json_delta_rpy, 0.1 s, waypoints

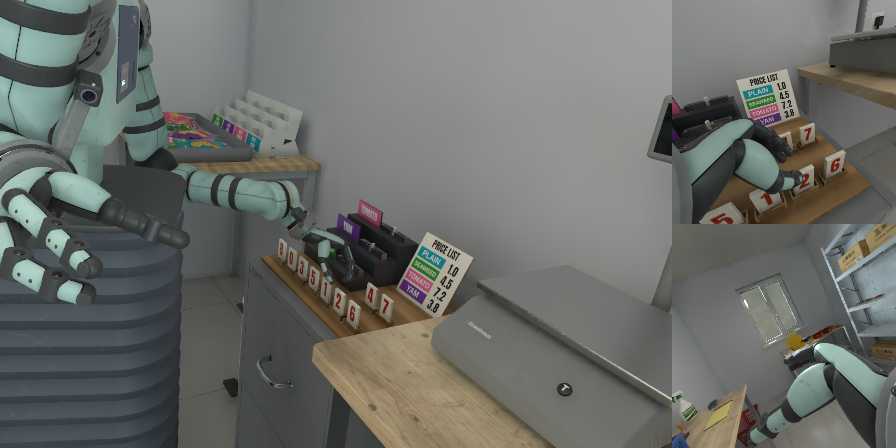R 172 -596 1138, 87 -43 -23, -40 -90 16, 81, tips 13 -10 103, 18 89 104, 3 90 105. L 473 72 799, 19 -55 -81, -94 -33 0, 21, tips 13 -22 105, 18 -56 105, 4 -57 105. Base. Camera 216 -908 1276, 22 92 -34, 97 -19 11

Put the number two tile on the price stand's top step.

{"right": {"position": {"x": 0.1, "y": 0.4, "z": 0.4}, "rotation": {"roll": -0.1, "pitch": -0.1, "yaw": 0.0}}, "left": {"position": {"x": -0.3, "y": 0.4, "z": 0.4}, "thumb": {"thumb_x": 0.2, "thumb_y": 0.0, "thumb_z": -0.1}, "index": {"index_x": 0.0, "index_y": -0.1, "index_z": 0.3}, "middle": {"middle_x": 0.0, "middle_y": -0.1, "middle_z": 0.5}}, "base": {"forward": -0.1, "left": 0.2, "turn_left": 0.0}}
